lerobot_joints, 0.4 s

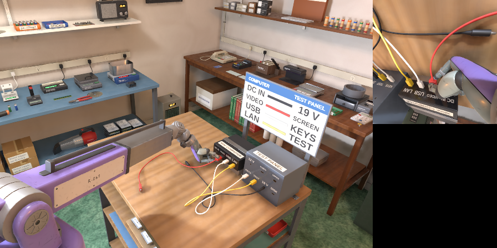R joints -3 76 269 -54 -67 -89, 832 -153 52, 35 -94 -2, 0 2 -100, 0, tips 17 42 121, 16 62 122, 7 33 70, -8 28 64, -17 31 56. Torso joints 702. Base. Camera -114 -554 825, 74 45 -50, 53 -85 2
{"j1.pos": -2.9, "j2.pos": 75.8, "j3.pos": 269.0, "j4.pos": -54.1, "j5.pos": -67.3, "j6.pos": -88.6, "grip.pos": 0, "thumb_x.pos": 17.1, "thumb_y.pos": 41.9, "thumb_z.pos": 121.3, "index_x.pos": 16.0, "index_y.pos": 61.5, "index_z.pos": 122.1, "middle_x.pos": 6.8, "middle_y.pos": 32.6, "middle_z.pos": 69.8, "ring_x.pos": -8.2, "ring_y.pos": 28.4, "ring_z.pos": 63.8, "little_x.pos": -17.3, "little_y.pos": 31.5, "little_z.pos": 56.1, "t1.pos": 702.1, "forward.pos": 0.0, "left.pos": 0.0, "turn_left.pos": 0.0}

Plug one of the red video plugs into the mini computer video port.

{"j1.pos": -3.0, "j2.pos": 76.2, "j3.pos": 267.1, "j4.pos": -53.9, "j5.pos": -67.6, "j6.pos": -89.0, "grip.pos": 0, "thumb_x.pos": 14.7, "thumb_y.pos": 51.7, "thumb_z.pos": 117.3, "index_x.pos": 18.6, "index_y.pos": 48.5, "index_z.pos": 118.2, "middle_x.pos": 6.8, "middle_y.pos": 32.7, "middle_z.pos": 69.7, "ring_x.pos": -8.5, "ring_y.pos": 28.4, "ring_z.pos": 62.5, "little_x.pos": -16.7, "little_y.pos": 31.6, "little_z.pos": 56.8, "t1.pos": 702.1, "forward.pos": -0.1, "left.pos": 0.0, "turn_left.pos": 0.0}
